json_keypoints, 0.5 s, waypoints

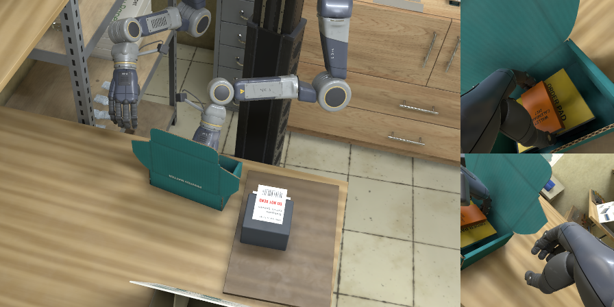R 446 -176 995, 15 12 -98, 87 46 19, 28, tips 15 25 124, 21 69 125, 4 68 125, -12 69 121, -28 71 109. L 443 19 892, 1 0 -100, -100 -8 -1, 82, tips 15 0 125, 24 -97 125, 6 -97 125, -10 -43 56, -22 -42 51. Base. Camera 1413 523 2174, -62 -26 -74, -45 89 6
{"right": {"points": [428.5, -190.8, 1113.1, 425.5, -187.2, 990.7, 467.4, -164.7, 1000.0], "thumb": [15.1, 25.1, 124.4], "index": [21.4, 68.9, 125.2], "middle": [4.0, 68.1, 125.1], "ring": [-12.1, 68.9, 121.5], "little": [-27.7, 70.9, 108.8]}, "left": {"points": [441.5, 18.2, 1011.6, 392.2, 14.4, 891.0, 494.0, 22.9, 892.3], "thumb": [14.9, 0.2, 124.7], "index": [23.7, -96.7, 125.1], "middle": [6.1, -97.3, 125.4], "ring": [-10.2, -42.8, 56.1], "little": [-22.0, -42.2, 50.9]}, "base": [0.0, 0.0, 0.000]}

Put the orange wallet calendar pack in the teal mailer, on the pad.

{"right": {"points": [428.9, -191.0, 1113.0, 425.8, -187.2, 990.7, 467.6, -164.8, 999.9], "thumb": [15.3, 25.1, 124.4], "index": [21.4, 68.8, 125.2], "middle": [4.0, 68.9, 125.1], "little": [-27.7, 71.1, 108.8]}, "left": {"points": [442.1, 18.2, 1009.6, 387.1, 14.4, 889.5, 497.6, 22.6, 889.8], "thumb": [14.9, 4.1, 124.4], "index": [23.6, -100.5, 125.0], "middle": [5.9, -101.2, 125.4], "ring": [-10.3, -43.0, 56.0], "little": [-21.0, -40.8, 51.5]}, "base": [-0.2, -0.2, 0.000]}
